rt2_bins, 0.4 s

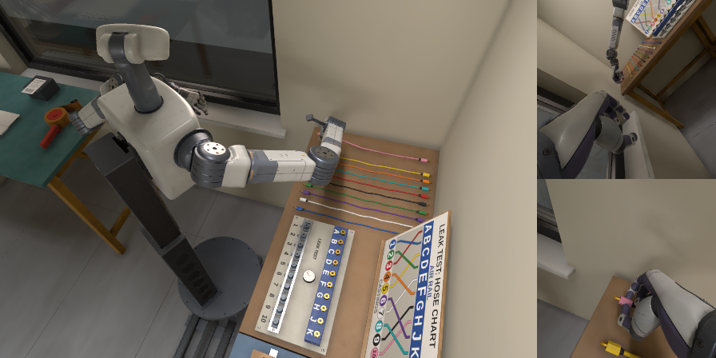R 662 -100 27, -13 27 -95, 89 45 0, 0, tips 18 35 105, 19 57 108, 6 44 67, -10 40 59, -21 40 53. L 339 325 121, 34 -19 -92, -38 87 -32, 16, tips 15 -25 124, 15 -68 125, 6 -44 74, -10 -40 66, -21 -39 60. Base. Camera -165 -792 1203, 35 47 -81, 73 -68 -8

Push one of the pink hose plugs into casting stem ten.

0 111 130 141 128 128 128 254 129 133 123 129 123 123 128 129 125 128 129 127 127 129 127 128 128 128 128 128 128 212 128 128 128 128 128 128 128 128 128 128 128 128 128 128 128 128 128 128
